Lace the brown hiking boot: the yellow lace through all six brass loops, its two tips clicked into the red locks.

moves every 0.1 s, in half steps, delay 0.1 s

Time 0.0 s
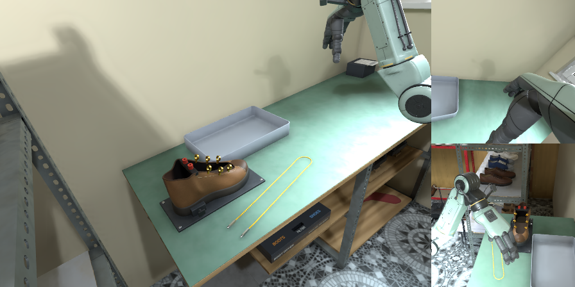C533 R589565474494600507515494599115t519487648i527625649m505626650r484626645e621580399

hold
Rm500498500
Ri497500500m500477498r500488501
Ri495500500m501448482r500451492
Ri493500499m502436455r502430465
Rm502454450r503441438
Rm502481465r504473445
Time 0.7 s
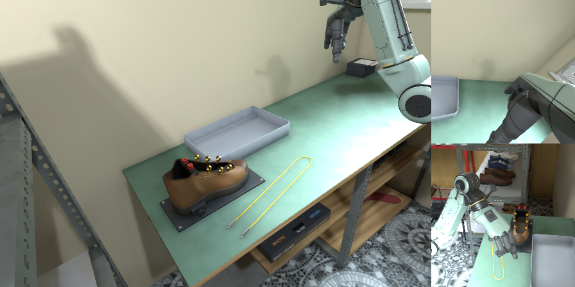C533 R589565474494600507515494599086t519487647i521622649m506562618r484562623e621580399

hold
Rm500498492r500500491
Ri500501500m500499494
R499502498500498500500t500503501i500497500m500500496
R495504493502494499500t500507501i500494500
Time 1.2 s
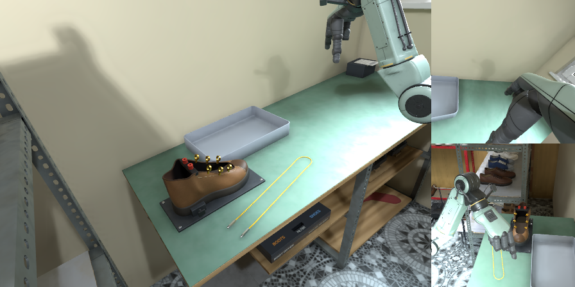C533 R589565474494600507515494599080t520487648i520621650m508552590r487548580e621580399

R493508486502490499500t500510501i500491500
R487514477503484501500t500511500i500490500
R483520470504476500500t500510500i500490500
R478524463506470500500t500510500i500490498
R477526460506466500500t500510500i500490492
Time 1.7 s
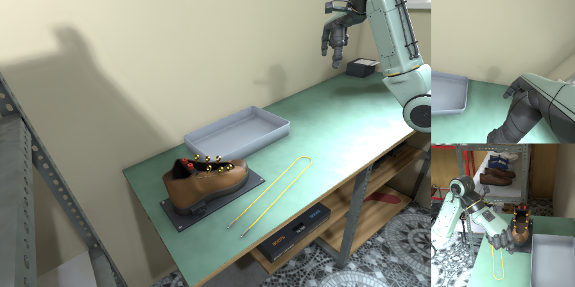C533 R585569468493599510498490599058t520502649i520606650m508552590r487548580e622585395

R477528460506466500500t500510495i501490486
R477528460506466500500t501511488i502491483
R476528458506466500500t501510484i502491488
R476528458506466500500t501507487i501491495
R477528460506464500500t501507491i501490499
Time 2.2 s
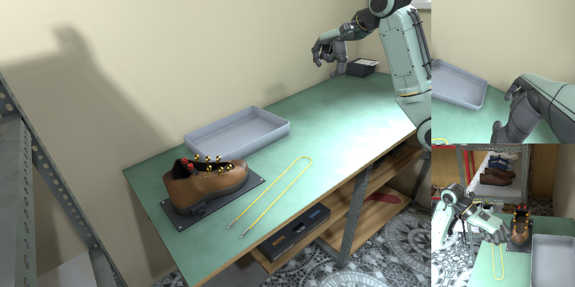C533 R578577457490599514466484593031t521520635i522588630m508552590r487548580e628595385

R475526460504464500500t501508495i501490500
R477526460504466500500t501510498i501495500
R477528460506466500500i500496500
R477528460507466502500t500506500i500498500
R477528460505466502500t500498500i500499500
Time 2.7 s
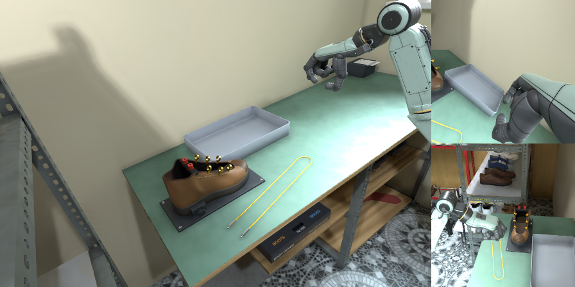C533 R571584445486598517437478575014t522532629i523578630m508552590r487548580e633603377

R477528460504466500500t500504498i501492497m500500498r500500498
R477528461506466500500t500499500i500499500m500500499r500501500
R475528462506466500500t500503500m500500501r500500501
R477528460506466500500t500504499i500499500m500500501r500500501
R477528460506466500500t501512495i502490495m500500497r500500497
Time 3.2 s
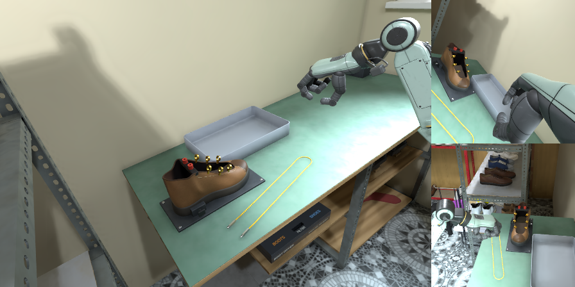C533 R564592434481597517416475549011t522534629i524575630m508552589r487548580e639608370

R477526460504466500500t500501500i500502500m500500501r499500500
R477528460504466500500i499505502m500500501r500500501
R475528460506466500500
R475528460506466500500
R477528460506464500500
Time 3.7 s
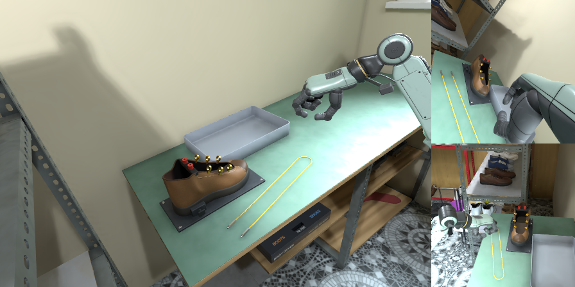C533 R557600423476596516405473517008t522537628i524576630m508552590r487548580e641610365

R477528461504464500500
R475526462504466500500
R475526462506466500500
R477528460506466500500
R477528460506466500500
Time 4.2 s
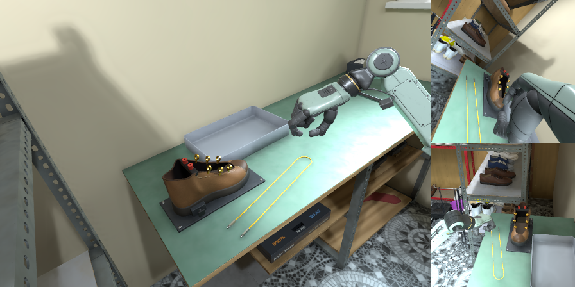C533 R550607412471595513405474483009t522536628i523576630m508552590r487549580e642611363

R477526461506466500500
R475526462506466500500
R475526462506466500500
R475526462504466500500
R479524465504470500500
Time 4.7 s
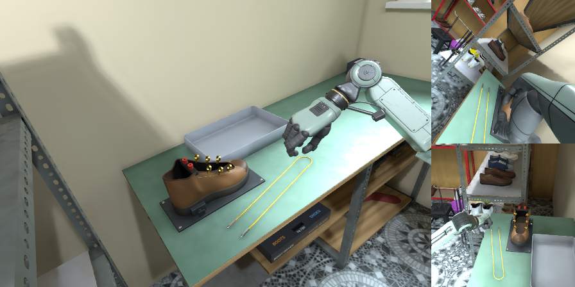C533 R543615400468594510416476451009t522536628i523576630m508552590r487549580e639610362

R483520470504476499500
R487514477504482499500
R491510488502488499500
R495504493500494500500
hold
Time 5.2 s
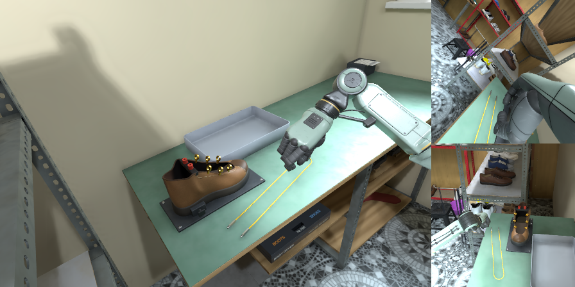C533 R539619394467594507427479435009t522536628i523576630m508552590r487549580e635609363

hold
hold
B504500500
B515500500
B528500500
B539500500
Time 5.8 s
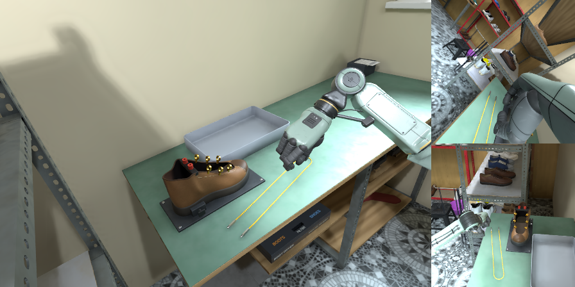C533 R538619395466594507427478435009t522536628i523576630m508552590r487549580e633609364

B547500500
B549500500
B546500500
B539500500
R504498499 B528500500
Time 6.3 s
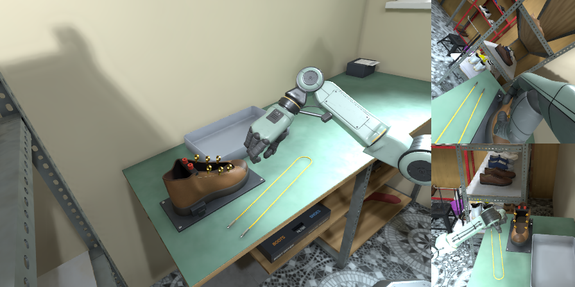C533 R515620408467594506427479435009t522536628i523576630m508552590r487549580e612609377

B514500500
hold
hold
hold
hold
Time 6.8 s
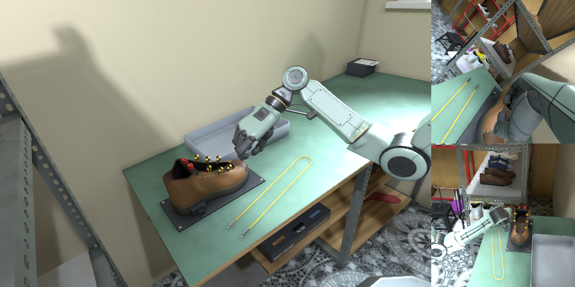C533 R509619411467594506427478435009t522536628i523576630m508552590r487549580e605609381

hold
hold
hold
R499502496500496500500
R495506491502492499500
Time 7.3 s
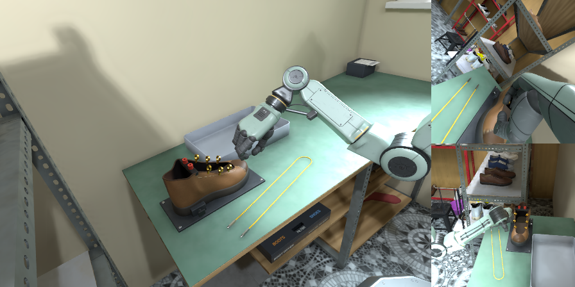C533 R509619411467594506427478435009t522536628i523576630m508552590r487549580e605609380

R489512483504486499500
R485518476504480500500
R480522469504472500500
R478526463506466500500
R475528462506466500500
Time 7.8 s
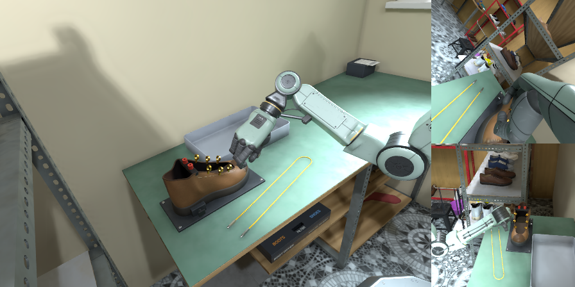C533 R506623406466594504439481423009t522536628i523576630m508552590r487549580e602608381

R475528462506466500500
R477526461506464500500
R477528460506464500500
R475528460506466500500
R475528460506466500500
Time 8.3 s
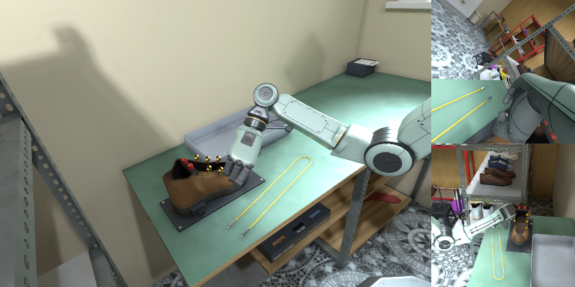C533 R499632395466594498468487406009t522536628i523576630m508552590r487549580e593604381

R475528462506466500500
R475526462508466499500
R475528462508466499500
R475528460506464500500
R475526462506464500500
